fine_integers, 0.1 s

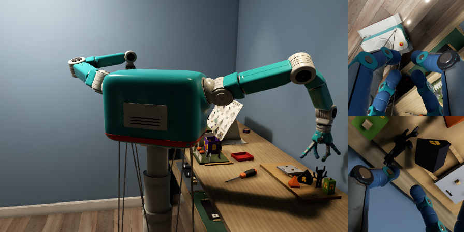R 205 -708 151, 1 0 -100, 85 52 2, 21, tips 0 -19 123, 97 0 108, 0 16 124, -97 0 108. L 381 303 358, -1 1 -100, 92 38 0, 20, tips 0 17 123, 17 0 123, 0 -17 123, -17 0 123. Base. Camera -1259 -485 658, 93 30 -23, 31 -95 0
20525,-70792,15100,15338,27295,180,2124,0,-1886,12335,9659,0,10825,0,1578,12359,-9660,0,10824,38060,30314,35839,-17390,-26047,-75,2023,0,1685,12297,1656,0,12318,0,-1678,12283,-1721,0,12294,0,0,0

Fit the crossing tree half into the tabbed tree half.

19972,-71953,14486,15608,27118,83,1471,0,-1686,12235,9559,0,10825,0,1378,12259,-9560,0,10824,38060,30377,35821,-17392,-26050,-77,2055,0,1684,12301,1648,0,12321,0,-1704,12225,-1779,0,12284,-1,0,-1
